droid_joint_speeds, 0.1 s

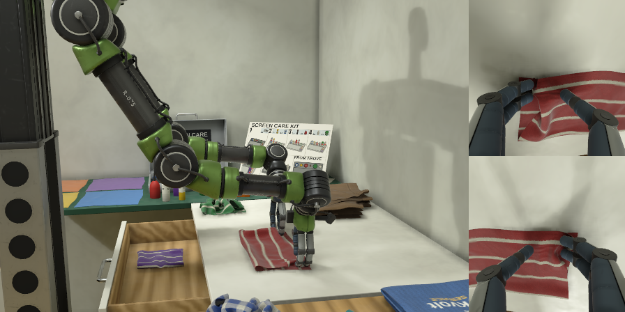R joints 0 24 59 49 -87 87, 591 -116 823, -5 15 -99, -1 -99 -15, 41, tips 0 -30 146, 12 29 146, -12 29 147. L joints 1 23 60 49 -88 86, 590 122 823, -4 -16 -99, 0 -99 16, 41, tips 0 30 145, 12 -29 147, -12 -29 147. Torso joints 699. Base. Camera 246 -1391 1326, 13 98 -17, 99 -14 -2

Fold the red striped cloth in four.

[0.00, 0.00, 0.00, 0.00, 0.00, 0.00, 0.62, 0.000, 0.000, 0.000, 0.000, 0.000, 0.000, 0.000, 0.000, 0.000, 0.02, 0.08, -0.13, 0.00, 0.01, -0.05, 0.62, 0.000, 0.000, 0.000, 0.000, 0.000, 0.000, 0.000, 0.000, 0.000, 0.000, 0.000, 0.000, 0.00]
